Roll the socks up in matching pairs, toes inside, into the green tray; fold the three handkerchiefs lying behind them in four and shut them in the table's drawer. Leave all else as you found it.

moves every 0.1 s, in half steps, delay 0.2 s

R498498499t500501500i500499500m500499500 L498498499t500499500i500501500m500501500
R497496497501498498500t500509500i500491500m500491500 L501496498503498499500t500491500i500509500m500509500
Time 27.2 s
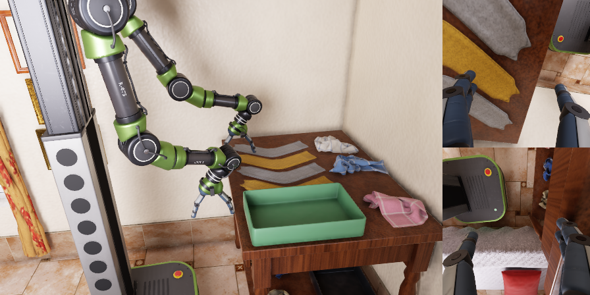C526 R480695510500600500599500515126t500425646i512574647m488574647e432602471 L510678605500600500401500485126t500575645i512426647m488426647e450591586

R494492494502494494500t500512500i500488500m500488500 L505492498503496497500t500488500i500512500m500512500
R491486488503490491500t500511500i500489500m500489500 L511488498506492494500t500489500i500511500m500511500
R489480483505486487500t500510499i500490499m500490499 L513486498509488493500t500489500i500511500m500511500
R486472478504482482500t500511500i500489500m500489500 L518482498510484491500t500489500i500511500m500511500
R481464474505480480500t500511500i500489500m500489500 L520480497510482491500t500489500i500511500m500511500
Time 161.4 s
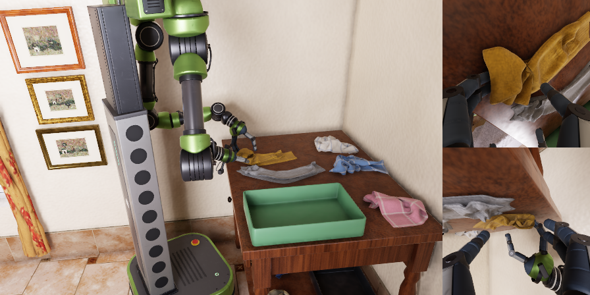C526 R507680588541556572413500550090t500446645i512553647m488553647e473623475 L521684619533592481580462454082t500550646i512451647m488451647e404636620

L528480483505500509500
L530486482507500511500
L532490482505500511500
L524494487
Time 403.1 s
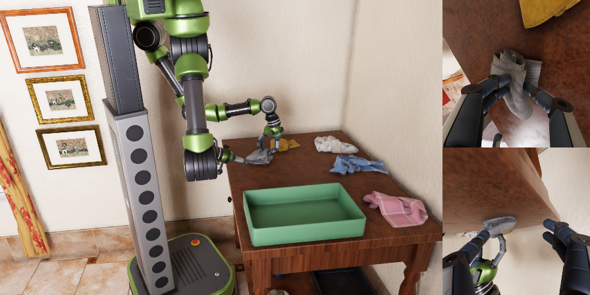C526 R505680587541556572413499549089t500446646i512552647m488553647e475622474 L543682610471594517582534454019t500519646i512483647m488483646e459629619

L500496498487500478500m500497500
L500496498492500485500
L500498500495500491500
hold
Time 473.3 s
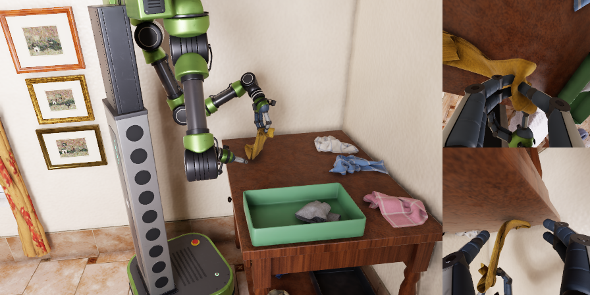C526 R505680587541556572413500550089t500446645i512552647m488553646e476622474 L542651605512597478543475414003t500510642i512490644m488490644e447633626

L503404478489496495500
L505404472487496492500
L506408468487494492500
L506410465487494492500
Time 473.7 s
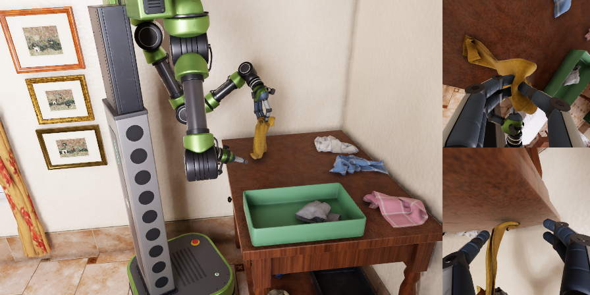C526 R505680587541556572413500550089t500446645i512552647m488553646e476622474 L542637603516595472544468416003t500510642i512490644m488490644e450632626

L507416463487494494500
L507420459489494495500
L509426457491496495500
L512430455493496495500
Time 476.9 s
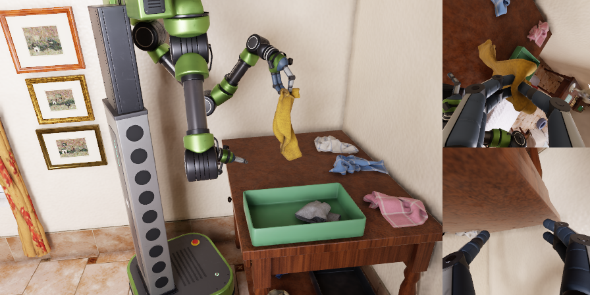C526 R505680587541556572413500550089t500446645i512552647m488553646e476622474 L559596564529587459549450429003t500510642i512490644m488491644e476618612

hold
hold
hold
hold
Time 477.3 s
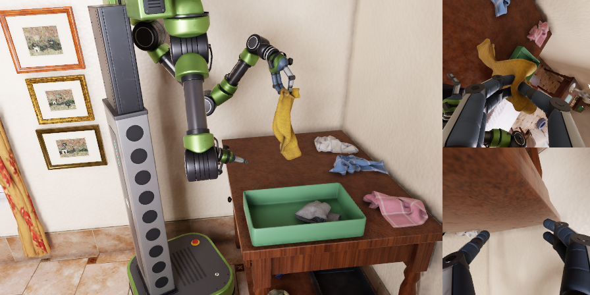C526 R505680587541556572413500550089t500446645i512552647m488553646e476622474 L559596564529587459549450429003t500510642i512490644m488491644e476618612

hold
L496510500500498500500
L494522497
L495536495500496500500
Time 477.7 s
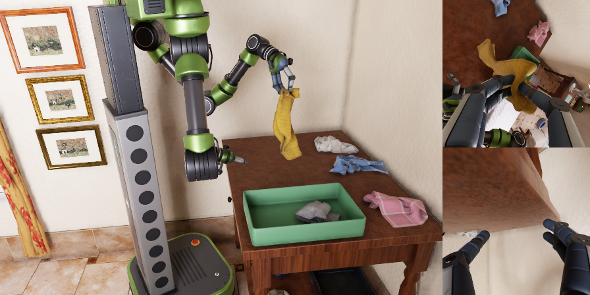C526 R505680587541556572413500550089t500446645i512552647m488553646e476622474 L559596564529587459549450429003t500510642i512490644m488491644e476618612

L495548493
L495556495500496500500
L496562500500494500500
L494564515500494500500m500519491
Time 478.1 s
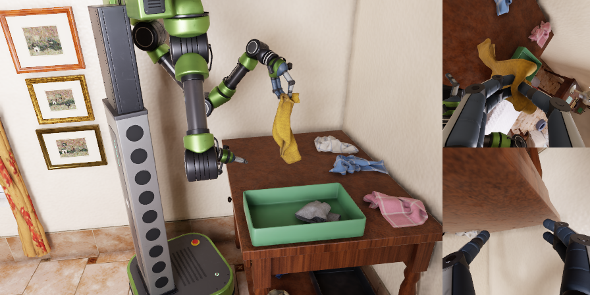C526 R505680587541556572413500550089t500446645i512552647m488553646e476622474 L558601563529587459550450429003t500510642i512490644m488491644e473620612

L494564534500494500500
L492560551500494500500
L491556561500494500500
L488552565
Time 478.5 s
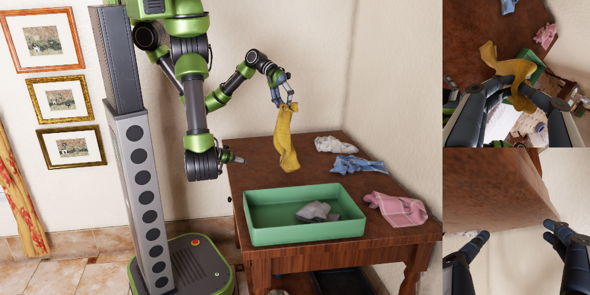C526 R505680587541556572413500550089t500446645i512552647m488553646e476622474 L558611565530587460552450431003t500510642i512490644m488491644e467624613

L488548567
L486544569
L484542569
L482542568
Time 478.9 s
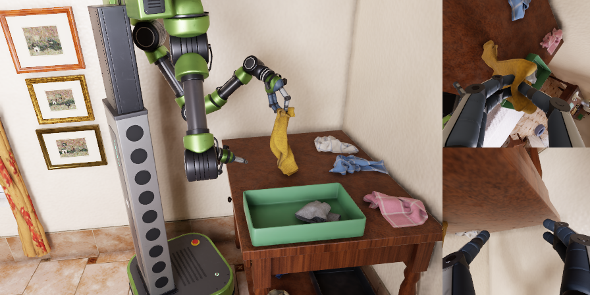C526 R505680587541556572413500550089t500446645i512552647m488553646e476622474 L557620575531587461554450432002t500510642i512490644m488491644e460628618

L482544568
L480544564
L478548562
L477550560502500500500
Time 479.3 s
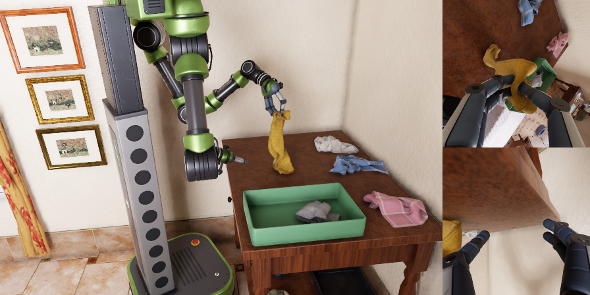C526 R505680587541556572413500550089t500446645i512552647m488553646e476622474 L555627585531587461554450432002t500510642i512490644m488491644e454631622

L473552557
L469552553504500502500
L465554552
L464556550
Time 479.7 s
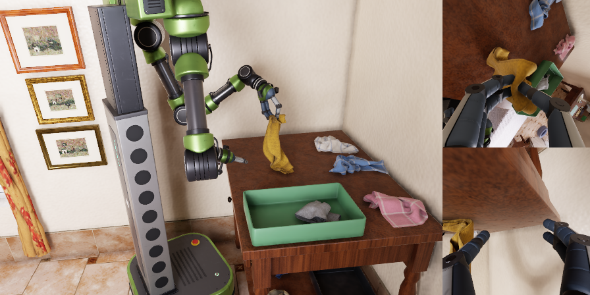C526 R505680587541556572413500550089t500446645i512552647m488553646e476622474 L551634595531587462554451432002t500510642i512490644m488491644e448633624

L462556548504500502500
L462556548
L462556544505500505500
L462556544
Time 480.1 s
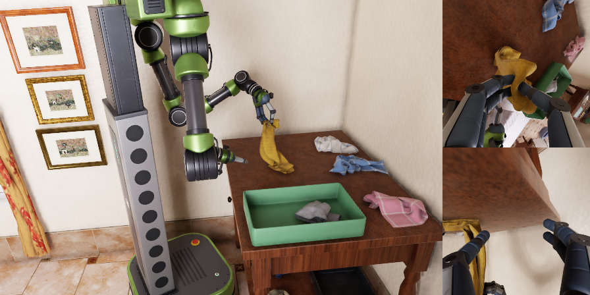C526 R505680587541556572413500550089t500446645i512552647m488553646e476622474 L546643602530588463555453431003t500510642i512490644m488491644e441635626

L463558542505500505500
L461558542505500505500
L459558539507500505500
L457558539507500505500
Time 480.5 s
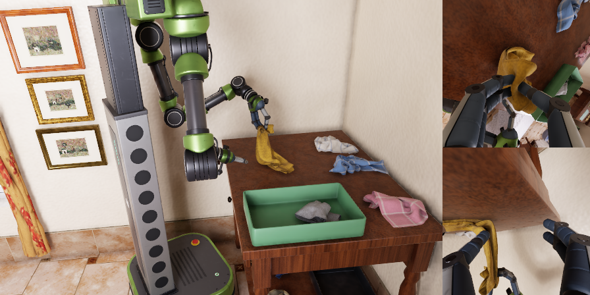C526 R505680587541556572413500550089t500446645i512552647m488553646e476622474 L541652609528590465556456430003t500510642i512490644m488491644e435636626

L457558539507500505500
L457558539507500505500
L457558537505500505500
L457556539507500507500
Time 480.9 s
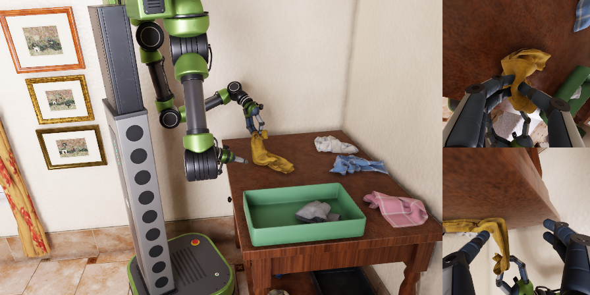C526 R505680587541556572413500550089t500446645i512552647m488553646e476622474 L534661615525592469557460428003t500510642i512490644m488491644e429637626

L457556539507500507500
L457554541509500507500
L455554539509500507500
L455554539509500507500
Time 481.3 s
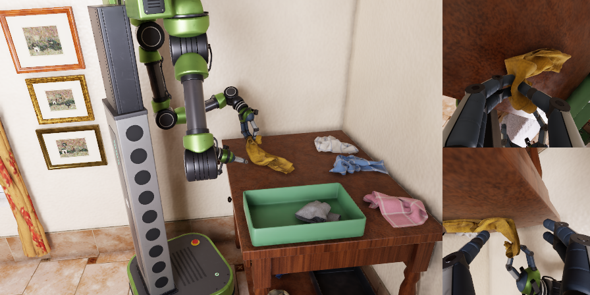C526 R505680587541556572413500550089t500446645i512552647m488553646e476622474 L528670621522593472558464427003t500510642i512490644m488491644e424637625

L455552537509500507500
L459548535509498507500
L462542532
L469534526505500505500
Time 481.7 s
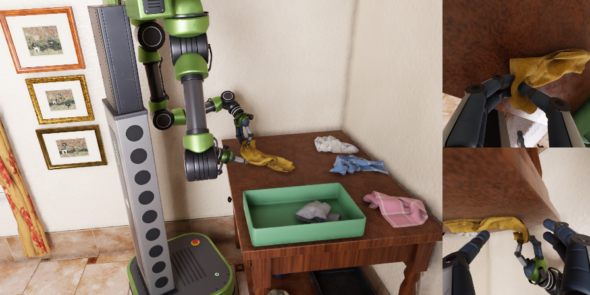C526 R505680587541556572413500550089t500446645i512552647m488553646e476622474 L521679628519595476559470425002t500510642i512490645m488491644e420637624

L473526521506500503500
L482518514
hold
hold
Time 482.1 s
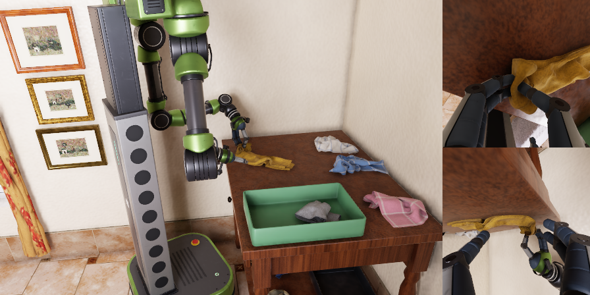C526 R505680587541556572413500550089t500446645i512552647m488553646e476622474 L517684632517596479560474425002t500510642i512490645m488490645e418637623

Li500520490
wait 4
L500498498
hold
hold
hold
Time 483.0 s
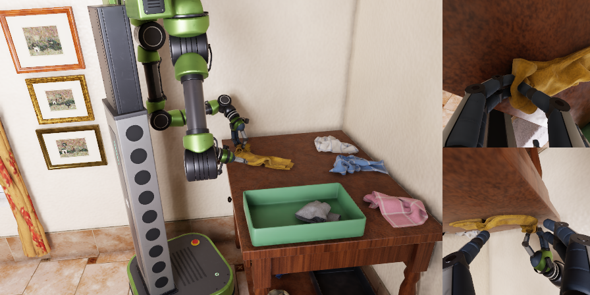C526 R505680587541556572413500550089t500446645i512552647m488553646e476622474 L516685632516597480560474424002t500510642i512490645m488490645e417637622

L500498500505500505500
L500496498511498511500
L502494496518498516500
L503492494526496521500
L505492493529496524500
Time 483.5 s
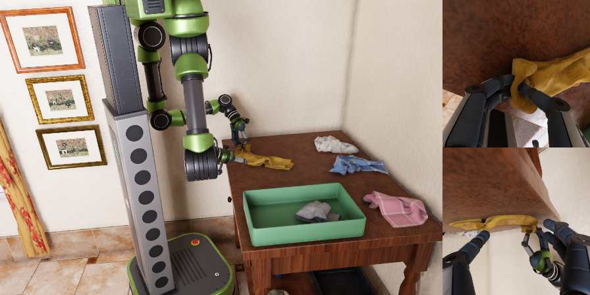C526 R505680587541556572413500550089t500446645i512552647m488553646e476622474 L516685632515597482561477424002t500510642i512490645m488490645e418637623

L505492493531496526500t500477487
L507492493531496526500
L505494491531496526500
L505494491531498526500m500520490
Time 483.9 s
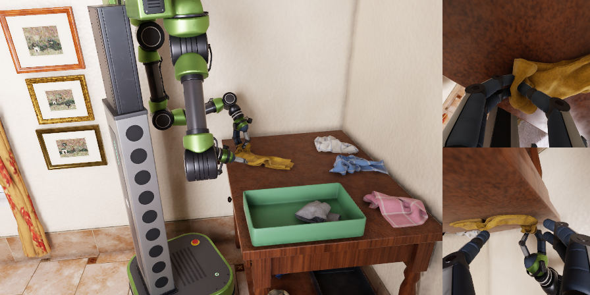C526 R505680587541556572413500550089t500446645i512552647m488553646e476622474 L517684632503600496564496423002t500509642i512490645m488490645e421637624

L505496491533498528500
L507496491533500528500
L507496491533500528500
L507496489531500526500
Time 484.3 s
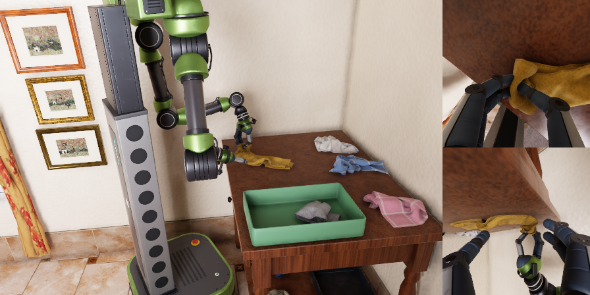C526 R505680587541556572413500550089t500446645i512552647m488553646e476622474 L517684631488598513564518425002t500509642i512489645m488490645e428637625

L509496489531500526500
L510498487531500526500
L510500487531500526500
L510502485531500526500
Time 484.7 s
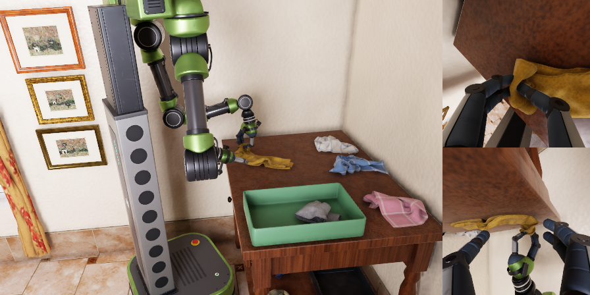C526 R505680587541556572413500550089t500446645i512552647m488553646e476622474 L518683630474592530560539430002t500509641i512489645m488490645e437636624

L510502485531500526500
L510504483533500526500i500522489m500521489
L512504483533500526500
L514508482533500526500
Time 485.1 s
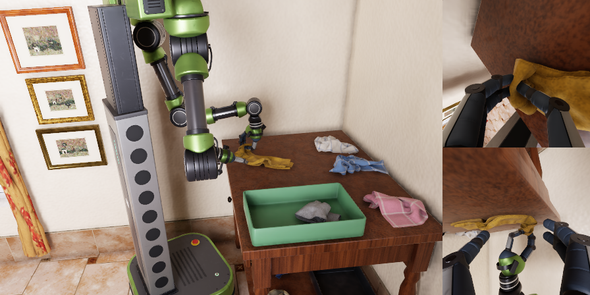C526 R505680587541556572413500550089t500446645i512552647m488553646e476622474 L520683628462581544552559438002t500508641i512489646m488489645e446634621

L515510480531500526500
L514510482527500523500
L512510483522500519500
L507506489515500512500
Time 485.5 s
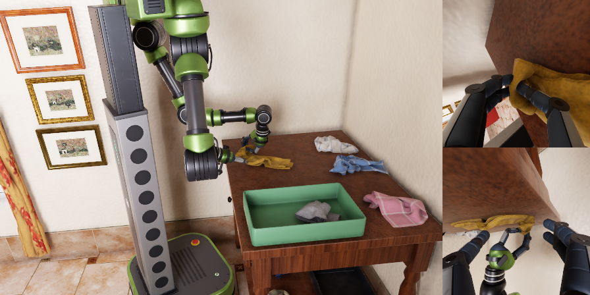C526 R505680587541556572413500550089t500446645i512552647m488553646e476622474 L522684625451566557543576450002t500508641i512488646m488489645e457630617

hold
hold
hold
hold
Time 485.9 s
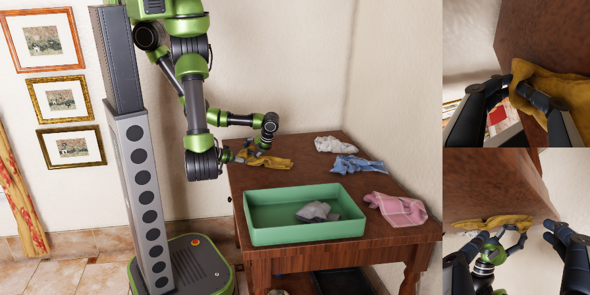C526 R506680587541556572413500550089t500446645i512552647m488553646e476622474 L524686623445555563536584458002t500508641i512488646m488489645e464626614

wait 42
L500500498491500493500
L503502494482502486500
L505504493474502479500
L503504494471500476500
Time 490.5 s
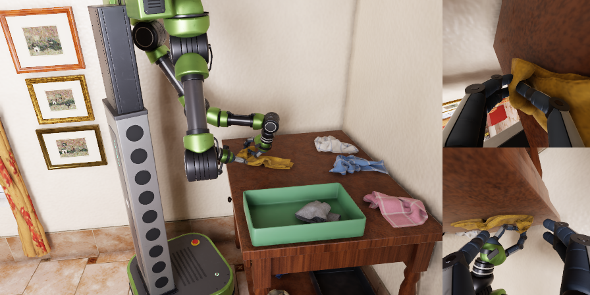C526 R505680587541556572413500550089t500446645i512552647m488553646e476622474 L524686623446555563536583458002t500508641i512488646m488489645e464626614

L502500496469500474500t500486493i500517492m500515493
L500494498469500472500t500498500i500505497m500504498
L500492498469500474500t500508504i500497500m500496501
L498494500473500477500t500509504i500496500m500495501
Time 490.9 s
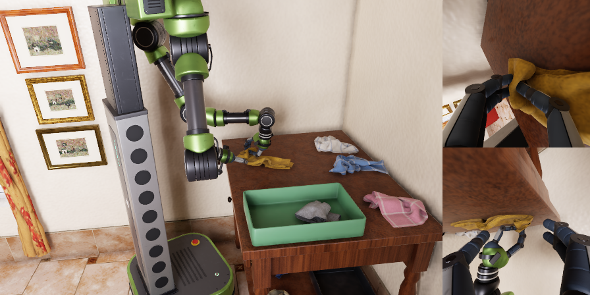C526 R505680587541556572413500550089t500446645i512552647m488553646e476622474 L525687622453570554545572447002t500508641i512488646m488489645e458629617

L498498502474500479500t500509504i500496501m500495501
L496500502476500479500i500497501
L498500502473500477500t500501500m500499500
L496500500469500474500t500501499i500498500m500498500
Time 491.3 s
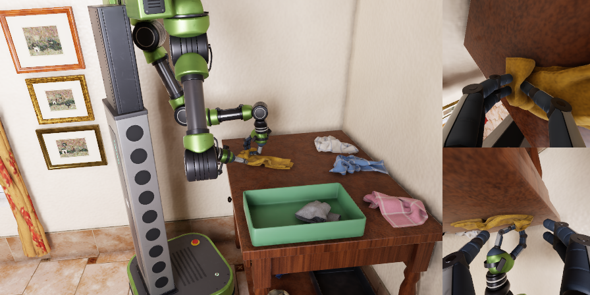C526 R505680587541556572413500550089t500446645i512552647m488553646e476622474 L525686621464583542553556437014t500516645i512485646m488485646e450632620

L498498500469500472500
L500498498471500474500t500503500i500497500m500497500
L500498498475500477500i500497500
L500498498476500479500t500504500i500495500m500496500
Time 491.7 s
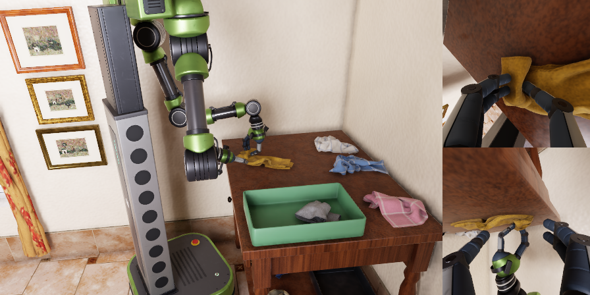C526 R505680587541556572413500550089t500446645i512552647m488553646e476622474 L526687621475592529560538429019t500519645i512483647m488483647e443635622

L500498498478500481500
L500498498480500483500
L500498498i500499500
hold
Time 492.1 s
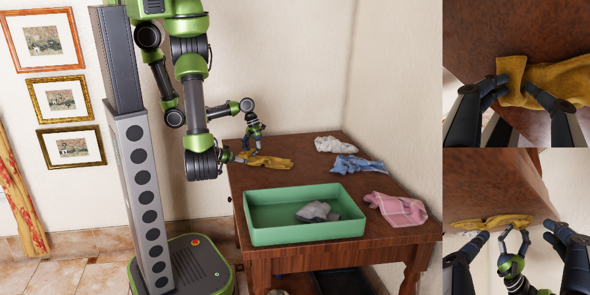C526 R505680587541556572413500550089t500446645i512552647m488553646e476622474 L526687620487598516563521425026t500522645i512479647m488479647e437636624

hold
hold
hold
L498494500493500493500t500501500i500499500m500499500
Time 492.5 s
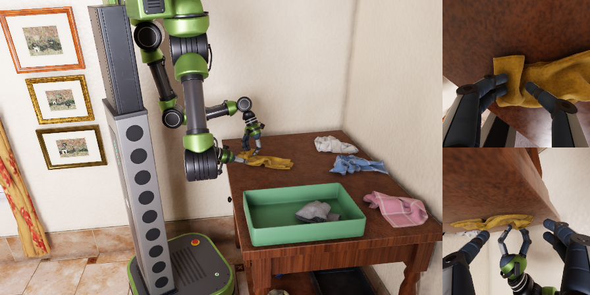C526 R505680587541556572413500550089t500446645i512552647m488553646e476622474 L527686620491599510564514424028t500523645i512478647m488478647e434636624

L496492502485498488500
L496490502480498481500
L494488503478498481500
L493482505482500484500
L491472509486500486500
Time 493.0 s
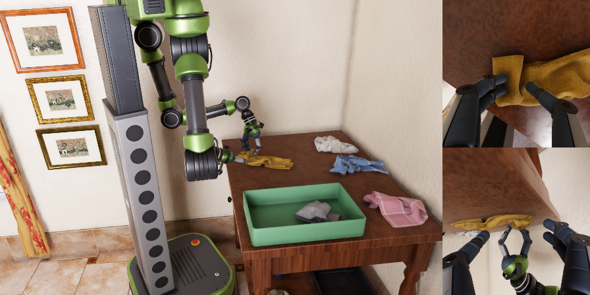C526 R505680587541556572413500550089t500446645i512552647m488553646e476622474 L527686620496600505565506424030t500524645i512477647m488477647e432637624

L484470518
L475474525t500501500i500499500m500499500
L472486529493500495500
L472498529485500488500
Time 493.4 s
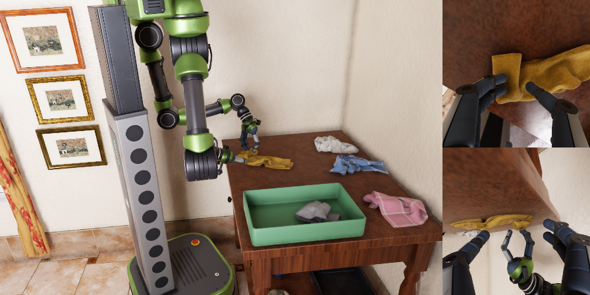C526 R505680587541556572413500550089t500446645i512552647m488553646e476622474 L526682621504600496565495424030t500524645i512477647m488477647e427637624

L475508527480500483500
L477510525478500481500
L484508518484500484500
hold
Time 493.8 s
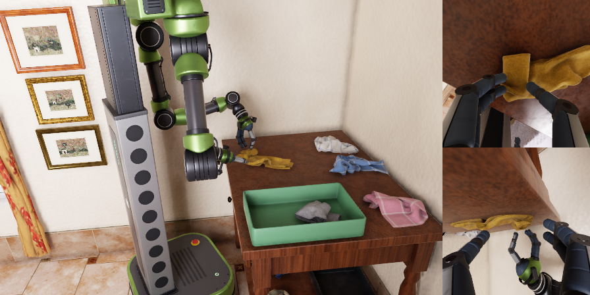C526 R505680587541556572413500550089t500446645i512552647m488553646e476622474 L522681625508599490564487425032t500525645i512476647m488476647e422637624

hold
hold
hold
hold
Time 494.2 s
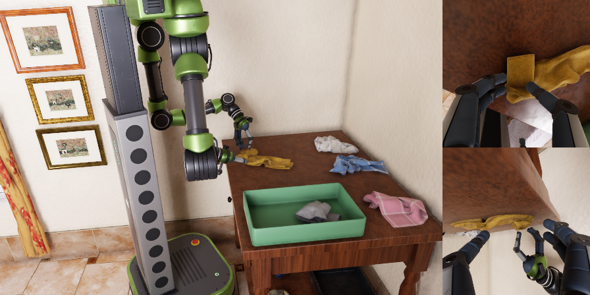C526 R505680587541556572413500550089t500446645i512552647m488553646e476622474 L520682627515597483563477426032t500525645i512476647m488476647e419637623

hold
hold
L496500500
hold
hold
L498500500
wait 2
L497512506489500493500t500502500i500498500m500498500
L497522512478500485500
L494534513474500481500t500502500
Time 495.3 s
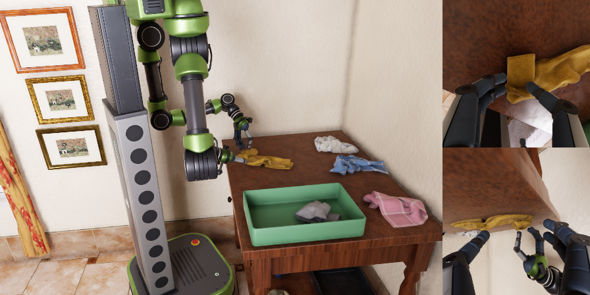C526 R505680587541556572413500550089t500446645i512552647m488553646e476622474 L520683627515597483563477426032t500525645i512476647m488476647e418637623

L495536511478500483500t500499500i500501500m500501500
L495532505485500488500t500495499i500504499m500505499
L500522502491500493500t500497500i500504500m500504500
L500514498495500493500t500495499i500505499m500505499
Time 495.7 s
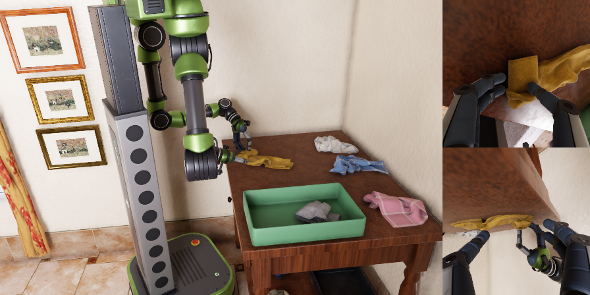C526 R505680587541556572413500550089t500446645i512552647m488553646e476622474 L520687629523593471560463429034t500526645i512475647m488475647e417637622

L502506496495500493500t500485495i500512496m500512496
L500504496495500495500t500474488i500521492m500521492
L502502496493500495500t500472486i500522491m500522491
L502500496491500493500t500482491i500516494m500516494
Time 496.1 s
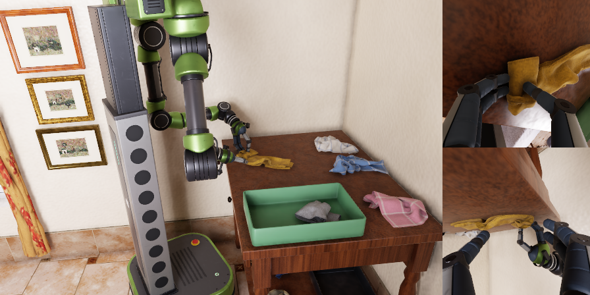C526 R505680587541556572413500550089t500446645i512552647m488553646e476622474 L520690628527591468559458431014t500516643i512484644m488484644e417637622

L502500496489500491500t500486494i500513496m500513496
L500500496489500489500
L498502498487500488500t500486494i500512496
L500500498t500488495i500510496m500511496
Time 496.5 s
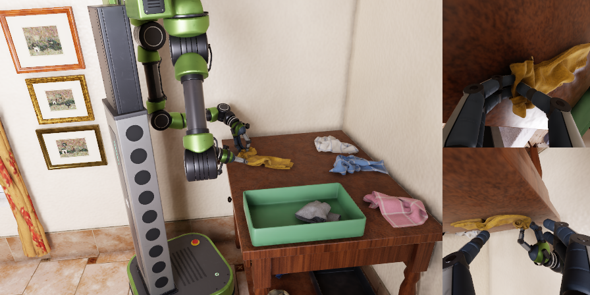C526 R505680587541556572413500550089t500446645i512552647m488553646e476622474 L521690628530588463557453433001t500508640i512491643m488490643e417637622

Lt500491497i500508498m500509497
Lt500493498i500506498m500507498
Lt500491497i500508498m500508497
Lt500482490i500516493m500516493
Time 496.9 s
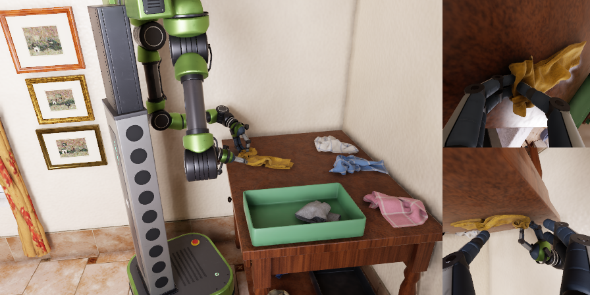C526 R505680587541556572413500550089t500446645i512552647m488553646e476622474 L521690627534585459555447435001t500509641i512491644m488490644e417637622

Lt500478487i500519491m500520491
Lt500478487i500519490m500520490
hold
Lt500478487
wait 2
L498496498503500504500
L500492496511500509500
L503488494518500514500
L505484493526500519500
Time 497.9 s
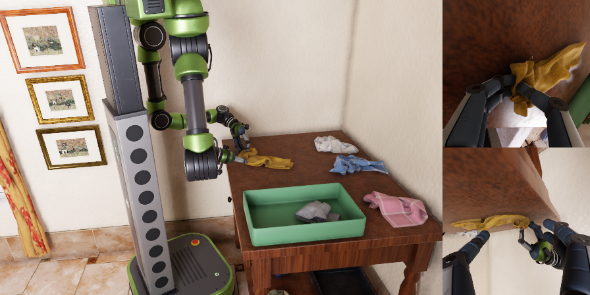C526 R505680587541556572413500550089t500446645i512552647m488553646e476622474 L521690627533585460556448435000t500508642i512491644m488491645e417637622

L505482491529500524500
L507480489531498526500
L507480489531498526500m500520490
L509480489531498526500
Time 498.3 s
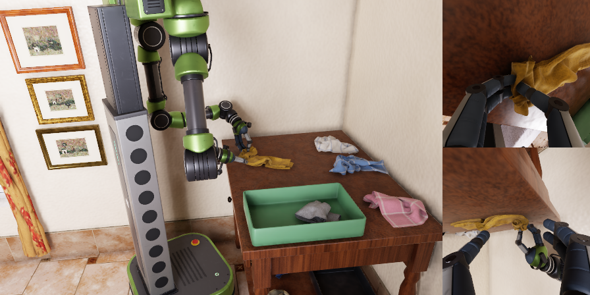C526 R505680587541556572413500550089t500446645i512552647m488553646e476622474 L522688626523593472560463429000t500508642i512491644m488491645e418637623

L509482489531498526500
L511482489531496526500
L510484487531496526500
L512484487531496526500
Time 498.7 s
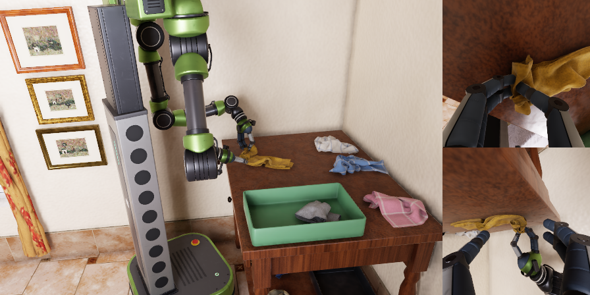C526 R505680587541556572413500550089t500446645i512552647m488553646e476622474 L523685625510599488565485425000t500508641i512491644m488491645e422637624

L512486487531496526500
L512486487531494528500
L514488486529494528500
L514488486529494528500
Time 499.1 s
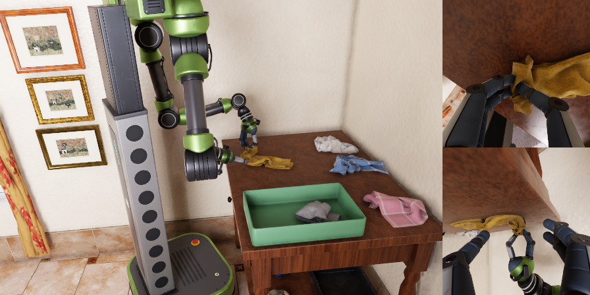C526 R505680587541556572413500550089t500446645i512552647m488553646e476622474 L524683623496600505567506426000t500507641i512491644m488491645e429637625

L514490484529494528500
L514492484529494528500i500519490
L516494484529494528500
L516496484529494528500
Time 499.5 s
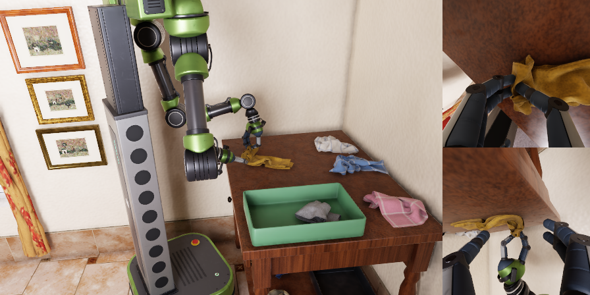C526 R505680587541556572413500550089t500446645i512552647m488553646e476622474 L527682621480596520567528431000t500507641i512491645m488491645e439635624

L516496484529494528500
L516498482529494530500
L516500482529494530500
L516500484529494530500
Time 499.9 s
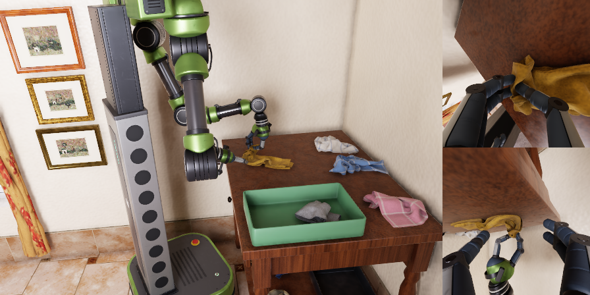C526 R505680587541556572413500550089t500446645i512552647m488553646e476622474 L529681619465588533563548439000t500506641i512491645m488491645e450632621

L516500484527494529500
L518502482527492527500
L518504482527492529500
L518506482525492529500
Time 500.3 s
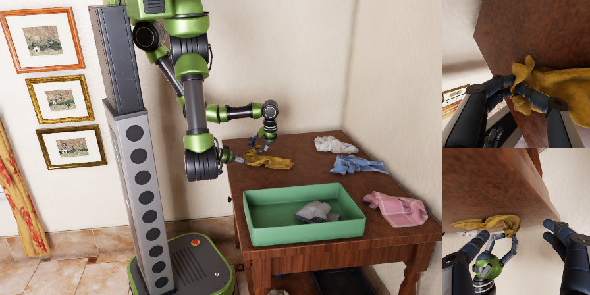C526 R505680587541556572413500550089t500446645i512552647m488553646e476622474 L531681617450575544555566450000t500506641i512491645m488491645e462627616

L516506484521492525500i500520490
L512506487518494520500
L505504493512496514500
hold
